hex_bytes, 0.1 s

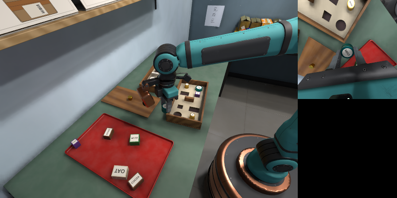R 42 458 465, 0 100 0, 39 0 -92, 38. Base. Camera 584, -5 66 75, 100 7 0

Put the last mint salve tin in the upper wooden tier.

8C47DA834800800800BDA800800800
